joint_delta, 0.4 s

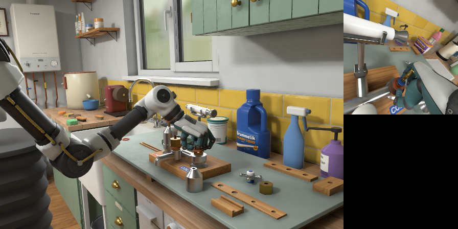R joints 29 -5 89 -28 -83 52, 579 -265 122, 19 10 -98, 61 -79 4, 18, tips 16 24 106, 17 69 109, 6 45 63, -10 43 56, -22 42 51. Torso joints 455. Base. Camera -80 -934 416, 63 76 -18, 77 -64 -4

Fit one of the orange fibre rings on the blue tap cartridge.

R500500499500500500501t500499500i500501500m500500500r500500500l500500500 B500500500
